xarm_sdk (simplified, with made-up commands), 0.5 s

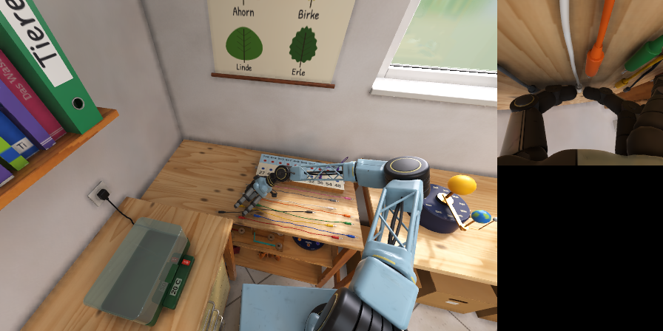R 693 261 11, 4 71 -70, -96 21 16, 9, tips 0 -18 158, 30 124 157, 0 15 160, -30 125 157. Base. Camera 21 208 933, 70 4 -72, 5 -100 0
arm.set_servo_cartesian([693.2, 261.2, 10.9, 167.1, 44.1, -111.5])
arm.set_gripper_position(52)
arm.move_thumb(0.0, -17.7, 158.1)
arm.move_index(30.3, 124.5, 156.8)
arm.move_middle(0.0, 14.9, 160.3)
arm.move_ring(-30.3, 124.7, 156.7)
base.move(0.0, 0.0, 0.0)

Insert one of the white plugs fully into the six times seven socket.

arm.set_servo_cartesian([693.5, 260.9, 10.3, 167.0, 44.1, -111.6])
arm.set_gripper_position(0)
arm.move_thumb(0.0, -11.0, 154.7)
arm.move_index(30.3, 121.5, 159.3)
arm.move_middle(0.0, 2.9, 154.7)
arm.move_ring(-30.3, 121.2, 160.2)
base.move(0.1, 0.0, 0.0)
